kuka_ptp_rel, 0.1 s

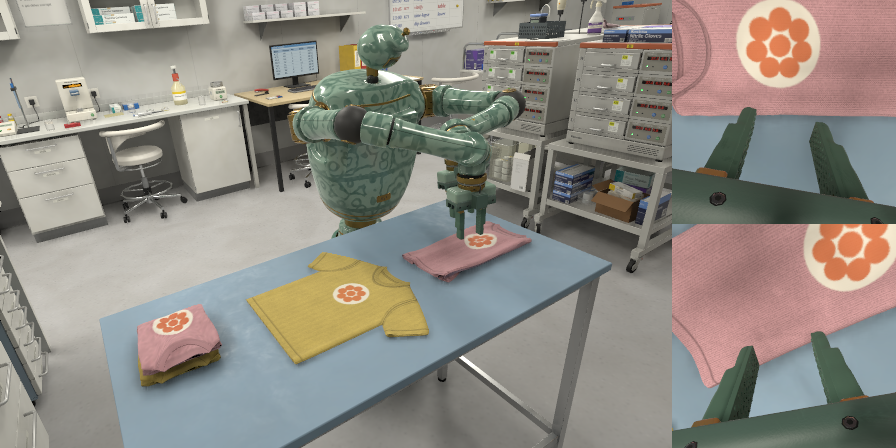R joints 116 10 -115 65 -96 87 37, 619 -68 86, 4 0 -100, 20 98 1, 45. L joints 107 15 -97 98 113 -99 103, 510 14 82, 17 0 -98, -20 -98 -4, 46. Torso joints 226. Base. Camera 1318 -837 606, -79 44 -43, 51 86 -7

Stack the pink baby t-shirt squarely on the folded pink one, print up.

R: PTP_REL {A1 -0.71, A2 -1.25, A3 0.10, A4 -2.55, A5 0.73, A6 0.83, A7 -3.11}
L: PTP_REL {A1 -0.22, A2 -0.71, A3 -0.09, A4 -1.30, A5 0.35, A6 0.25, A7 0.76}
